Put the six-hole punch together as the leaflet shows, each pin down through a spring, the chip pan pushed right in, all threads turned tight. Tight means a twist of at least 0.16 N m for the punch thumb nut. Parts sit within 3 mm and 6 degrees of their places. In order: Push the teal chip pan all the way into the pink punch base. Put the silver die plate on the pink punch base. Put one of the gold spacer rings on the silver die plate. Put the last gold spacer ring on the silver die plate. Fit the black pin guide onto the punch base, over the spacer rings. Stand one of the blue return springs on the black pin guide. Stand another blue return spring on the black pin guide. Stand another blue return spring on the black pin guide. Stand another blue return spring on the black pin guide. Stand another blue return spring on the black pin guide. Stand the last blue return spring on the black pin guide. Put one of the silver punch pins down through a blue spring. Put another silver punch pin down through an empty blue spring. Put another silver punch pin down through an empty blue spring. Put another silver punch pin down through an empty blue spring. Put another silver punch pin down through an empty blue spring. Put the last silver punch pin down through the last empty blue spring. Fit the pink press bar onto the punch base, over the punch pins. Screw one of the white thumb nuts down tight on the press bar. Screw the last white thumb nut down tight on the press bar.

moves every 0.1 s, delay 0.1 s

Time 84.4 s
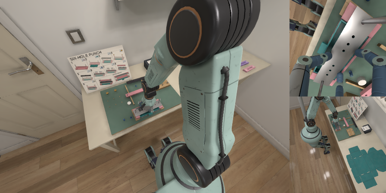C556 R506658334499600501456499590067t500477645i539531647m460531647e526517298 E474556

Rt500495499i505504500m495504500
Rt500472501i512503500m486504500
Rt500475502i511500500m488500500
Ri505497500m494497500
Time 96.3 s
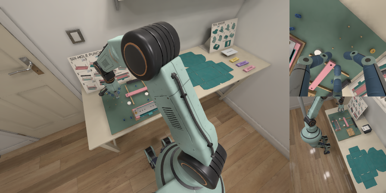C556 R445643354500600500447500585032t500476646i521512647m479512647e499536306 E474556

R462519528501497501500
R462519528500497501500
R463519527500497501500
R470520522501497501500
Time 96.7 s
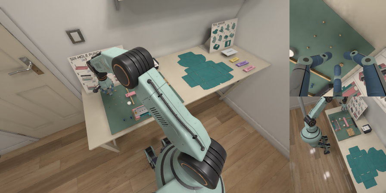C556 R428651366501600499443501582032t500476646i521512647m479512647e487558314 E474556

R480518514
R490511507
R497504503
hold
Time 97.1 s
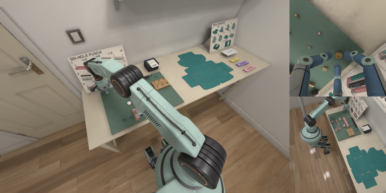C556 R421657371500600500442500581032t500476646i521512647m479512647e483569316 E474556

R500500500
hold
hold
R500507501
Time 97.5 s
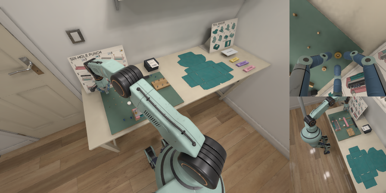C556 R421657371500600500442500581032t500476646i521512647m479512647e483569316 E474556

R500513501
R500514501
R500512500500499500500
R499507500
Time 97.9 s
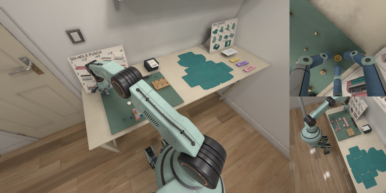C556 R421662372500600500441500581032t500476646i521512647m479512647e483572317 E474556

hold
hold
hold
Rt500505500i495497500m505498500
hold
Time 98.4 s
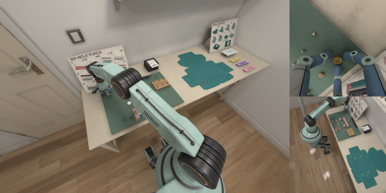C556 R420664372500600500441500581030t500477646i520512647m480511647e483573317 E474556

Rt500505500i495497500m505498500
Rt500505500i495497500m505497500
Rt500505500i495497500m504497500
Rt500505500i495497500m505497500
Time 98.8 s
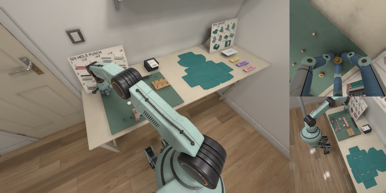C556 R420664372500600500441500581017t500484647i514508647m486508647e483573317 E474556

Rt500501499i497498498m503498498
Rt500504497i493496495m507496495
R503495499t500505497i492495495m508496495
R508484498m507497497
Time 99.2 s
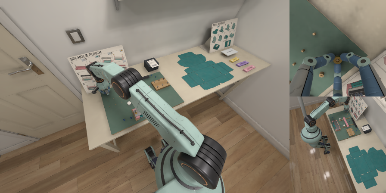C556 R421663371500600500441500581015t500484646i513507646m487507646e483572317 E474556

R519478496i493496497m506497498
R536482491
R547487488m506497497
R550489488
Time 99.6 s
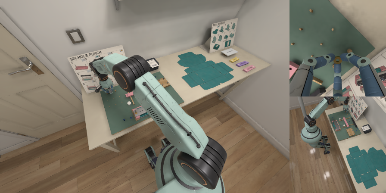C556 R435655368499600501441499581015t500484646i513508647m487508647e492552315 E474556

R550490488
R550490487
R550490487
R550490488
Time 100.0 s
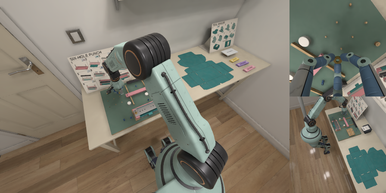C556 R457651362499600501441499581015t500484646i513508647m487508646e505536310 E474556

R549490488
R551490488
R550490488
R549490488
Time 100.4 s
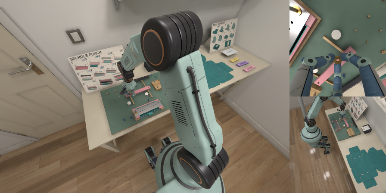C556 R479646357499600500441499581015t500484646i513508647m487508646e517524305 E474556

R549491488
R550491488
R549490488
R549490488
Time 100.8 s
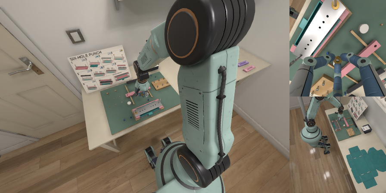C556 R501642352499600500441499581015t500484646i513508647m487508646e528516297 E474556

R550491488
R550491488
R545496489
R533506492
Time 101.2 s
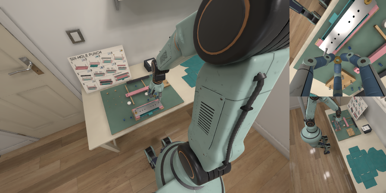C556 R522639346499600500441499581015t500484646i513508647m487508646e536511290 E474556

R520509496500500498500
R508505499
hold
hold
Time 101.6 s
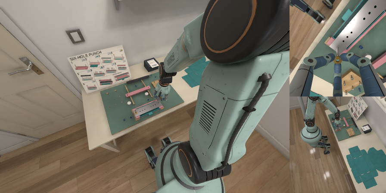C556 R528641345500600500441500581015t500484646i513508647m487508646e537511290 E474556

R500502500
R500504499
R500505500
R500504500
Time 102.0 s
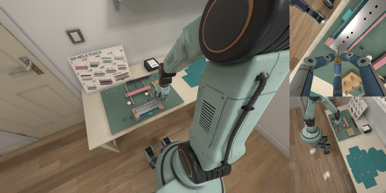C556 R528643345500600500441500581015t500484646i513508647m487508646e537512291 E474556

R500502500
hold
hold
R500504500
R500508500
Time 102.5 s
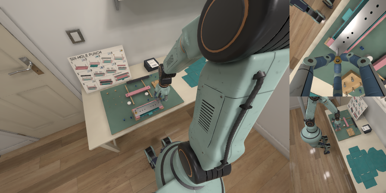C556 R528643345500600500441500581015t500484646i513508647m487508646e536512292 E474556

R500513500
R500518500
R500521500i494495496
R500522500
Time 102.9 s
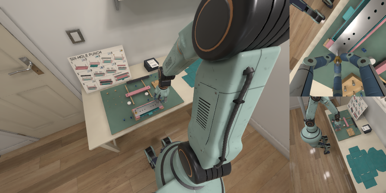C556 R527650345500600500441500581015t500484646i513508647m487508646e535515298 E474556

R500517500
R500511500
R500505500
hold
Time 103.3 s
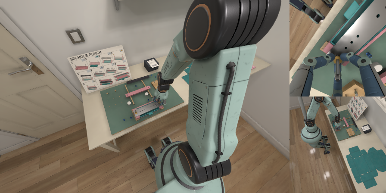C556 R527657345500600500441500581015t500484646i514507646m487507646e534518303 E474556

hold
Rt500504498i495497498m504498498
Rt500501499i498499499m501499499
Rt500499500i501501500m499501500
Rt500497500i503501500m497502500
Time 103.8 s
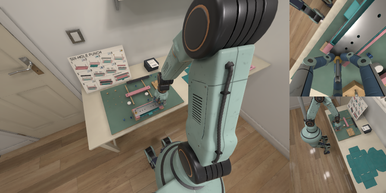C556 R527657345500600500441500581017t500483646i514507647m486508646e534518303 E474556

Rt500495500i504502500m496502500
Rt500484500i514508500m486508500
Rt500483500i515509500m485509500
Rt500488500
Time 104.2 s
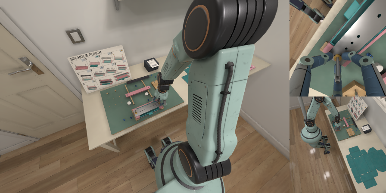C556 R527657345500600500441500581038t500472646i523512647m478513646e534518303 E474556

Ri505504500
hold
hold
R500499500
R500498500
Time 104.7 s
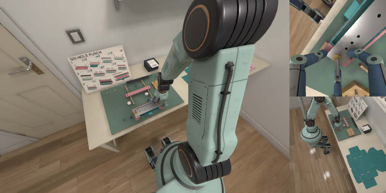C556 R527657345500600500441500581056t500464646i531518647m469518646e534518303 E474556

R500494500
R500487500
R499472501
R497460504
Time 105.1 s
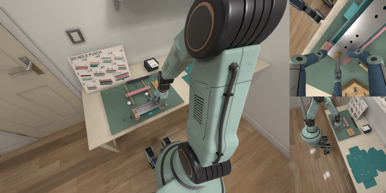C556 R527652345500600500441500581056t500464646i531518647m469518646e535514297 E474556

R491457513499502500500
R485461524
R478476535499503500500
R472490543500504500500
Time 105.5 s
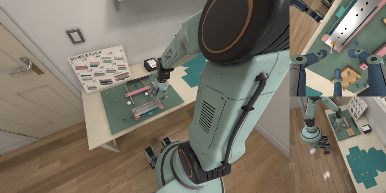C556 R523634353500600500443500582056t500464646i531518647m469518646e535512293 E474556

R471502545500504500500
R471509544500504501500
R471514544501504501500
R472517543501503500500
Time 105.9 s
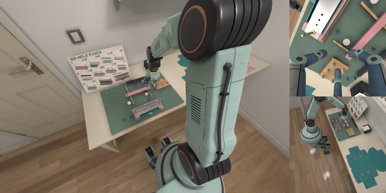C556 R510636372500600499448501586056t500464646i531518647m469518646e529522308 E474556

R473518543501503500500
R472519543501504501500
R472519543501504501500
R473519542501504501500
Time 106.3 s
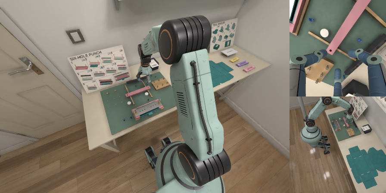C556 R498643391500600499453501588056t500464646i531518647m469518646e522538323 E474556

R473520542501504501500
R473520542501503500500
R479520533501502500500
R486519523501502501500
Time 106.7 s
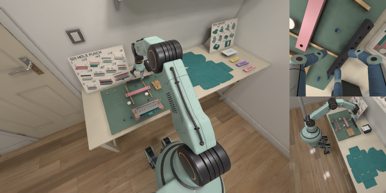C556 R486652409501600499458502591056t500464646i531518647m469518646e516561334 E474556

R492512512
hold
hold
hold
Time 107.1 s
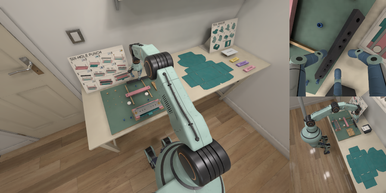C556 R483656413500600499459501591056t500464646i531518647m469518646e515567337 E474556

R500507500501501500500
R501513499
R501513498
R500511499
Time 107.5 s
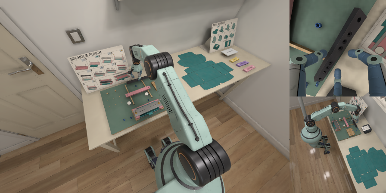C556 R483659413500600500460500592056t500464646i531518647m469518646e514567337 E474556

R500510500
R500509501
R499506501
R499502502
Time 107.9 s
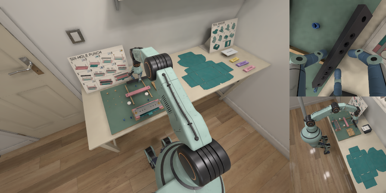C556 R483663413500600500460500592056t500464646i531518647m469518646e514570337 E474556

R499500503
R499500504
R498500504
R498500503
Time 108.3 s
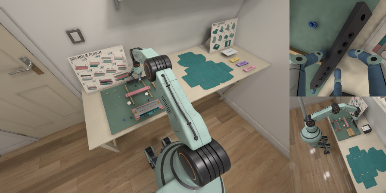C556 R483663414500600500460500592057t500463647i531518647m469518646e514572338 E474556

R499500502t500502500
hold
R501500499t500503500
R501500497
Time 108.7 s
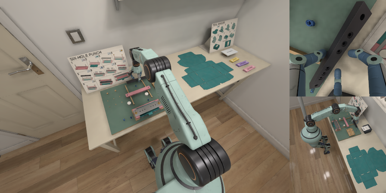C556 R482664415500600500460500592057t500463647i531518647m469518646e514572338 E474556

hold
R500500499
hold
hold
